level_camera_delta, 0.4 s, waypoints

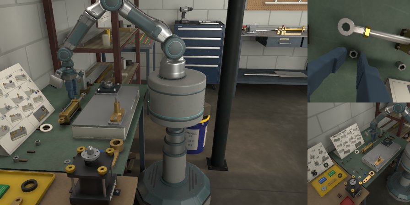R -476 578 1373, 1 100 1, -16 1 -99, 28. Base. Camera 1441, 0 41 91, 100 0 0

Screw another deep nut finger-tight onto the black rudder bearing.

R501534503500496500500 B500500500
